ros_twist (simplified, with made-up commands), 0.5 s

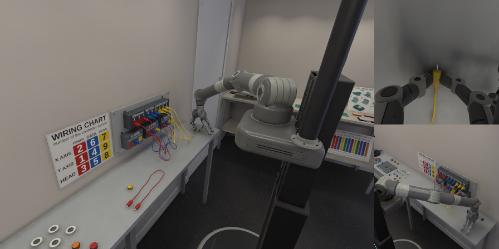R 556 -519 845, 1 0 -100, -100 -2 -1, 10, tips 0 -18 175, 30 112 167, 0 15 177, -30 111 168. Base. Camera 68 831 1523, 36 -84 -41, -91 -42 6

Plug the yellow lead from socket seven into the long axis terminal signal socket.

twist: {linear: {x: -0.097, y: 0.055, z: 0.122}, angular: {x: -0.08, y: 0.05, z: 0.38}}
gripper: {position: 0.000}
thumb: {thumb_x: 0.000, thumb_y: 0.000, thumb_z: 0.000}
index: {index_x: 0.000, index_y: -0.021, index_z: 0.013}
middle: {middle_x: 0.000, middle_y: 0.000, middle_z: 0.000}
ring: {ring_x: 0.000, ring_y: -0.003, ring_z: 0.002}
cmd_vel: {linear: {x: 0.000, y: 0.000}, angular: {z: 0.000}}
